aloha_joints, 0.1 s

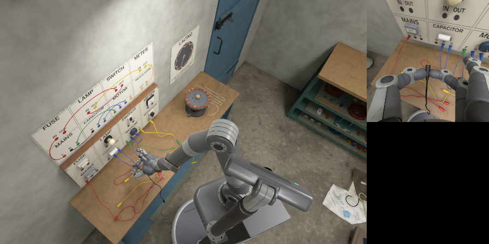R joints -33 19 13 141 2 -31 102, 414 407 1082, 43 59 -68, 75 -65 -9, 5, tips 0 -15 159, 30 93 177, 0 13 162, -30 93 177. Torso joints 886. Base. Camera -119 443 2381, 47 -26 -85, -38 -92 7
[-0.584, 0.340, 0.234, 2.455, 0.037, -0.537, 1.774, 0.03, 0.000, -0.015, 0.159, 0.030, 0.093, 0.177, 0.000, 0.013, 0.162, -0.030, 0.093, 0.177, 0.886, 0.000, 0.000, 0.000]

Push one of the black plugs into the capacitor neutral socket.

[-0.702, 0.454, 0.186, 2.460, 0.335, -0.795, 1.752, 0.00, 0.000, 0.000, 0.148, 0.030, 0.094, 0.177, 0.000, -0.013, 0.143, -0.030, 0.094, 0.177, 0.886, 0.000, 0.000, 0.000]
